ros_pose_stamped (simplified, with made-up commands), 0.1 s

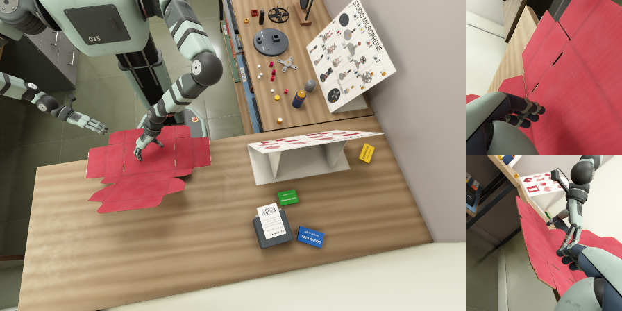R 234 -214 812, 21 33 -92, 49 78 40, 81, tips 13 -32 89, 18 111 89, 3 111 91, -10 111 88. L 395 18 835, 26 9 -96, -29 96 1, 81, tips 13 11 103, 18 -89 104, 4 -89 105, -11 -91 102. Base. Camera 830 279 1754, -36 8 -93, 19 98 2
right_pose: {position: {x: 0.2342, y: -0.2137, z: 0.8118}, orientation: {x: 0.273, y: 0.941, z: 0.194, w: 0.056}}
right_gripper: {position: 0.0806}
right_thumb: {thumb_x: 0.0127, thumb_y: -0.0316, thumb_z: 0.0888}
right_index: {index_x: 0.0178, index_y: 0.1106, index_z: 0.0895}
right_middle: {middle_x: 0.0034, middle_y: 0.1108, middle_z: 0.0910}
right_ring: {ring_x: -0.0102, ring_y: 0.1111, ring_z: 0.0877}
left_pose: {position: {x: 0.3953, y: 0.0181, z: 0.8353}, orientation: {x: -0.145, y: 0.980, z: 0.025, w: 0.135}}
left_gripper: {position: 0.0806}
left_thumb: {thumb_x: 0.0128, thumb_y: 0.0108, thumb_z: 0.1030}
left_index: {index_x: 0.0180, index_y: -0.0887, index_z: 0.1043}
left_middle: {middle_x: 0.0036, middle_y: -0.0894, middle_z: 0.1049}
left_ring: {ring_x: -0.0105, ring_y: -0.0905, ring_z: 0.1020}
base: {forward: 0.0000, left: 0.0000, turn_left: 0.000}

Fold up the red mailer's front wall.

right_pose: {position: {x: 0.2078, y: -0.1749, z: 0.8005}, orientation: {x: 0.276, y: 0.936, z: 0.211, w: 0.061}}
right_thumb: {thumb_x: 0.0125, thumb_y: -0.0318, thumb_z: 0.0886}
right_index: {index_x: 0.0177, index_y: 0.1104, index_z: 0.0896}
right_middle: {middle_x: 0.0033, middle_y: 0.1109, middle_z: 0.0909}
right_ring: {ring_x: -0.0101, ring_y: 0.1112, ring_z: 0.0878}
left_pose: {position: {x: 0.4024, y: 0.0216, z: 0.8354}, orientation: {x: -0.105, y: 0.990, z: 0.021, w: 0.096}}
left_thumb: {thumb_x: 0.0129, thumb_y: 0.0110, thumb_z: 0.1029}
left_index: {index_x: 0.0181, index_y: -0.0884, index_z: 0.1046}
left_middle: {middle_x: 0.0041, middle_y: -0.0889, middle_z: 0.1049}
left_ring: {ring_x: -0.0106, ring_y: -0.0904, ring_z: 0.1018}
